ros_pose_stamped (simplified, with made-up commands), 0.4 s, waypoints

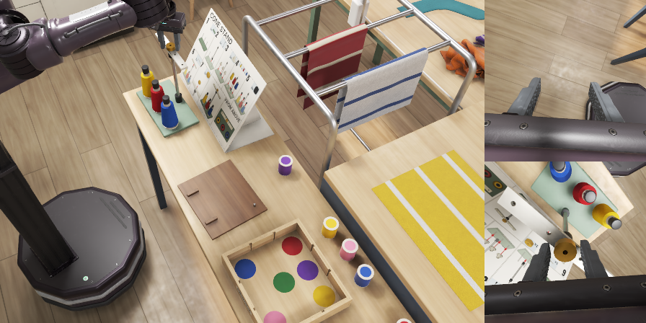R 529 -119 276, 0 0 -100, -59 81 0, 39. L 228 478 132, 42 0 -91, 0 -100 0, 64. Base. Camera -126 -1197 1327, 39 44 -81, 74 -67 0
right_pose: {position: {x: 0.5291, y: -0.1194, z: 0.2765}, orientation: {x: 0.309, y: -0.951, z: 0.000, w: 0.002}}
right_gripper: {position: 0.0392}
left_pose: {position: {x: 0.2285, y: 0.4783, z: 0.1325}, orientation: {x: 0.976, y: -0.001, z: 0.217, w: 0.000}}
left_gripper: {position: 0.0642}
base: {forward: 0.0000, left: 0.0000, turn_left: 0.000}

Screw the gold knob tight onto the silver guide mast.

right_pose: {position: {x: 0.4688, y: -0.1057, z: 0.3186}, orientation: {x: 0.307, y: -0.952, z: 0.001, w: 0.001}}
right_gripper: {position: 0.0702}
left_pose: {position: {x: 0.2285, y: 0.4781, z: 0.1326}, orientation: {x: 0.976, y: -0.001, z: 0.219, w: 0.000}}
base: {forward: -0.0001, left: 0.0001, turn_left: 0.000}
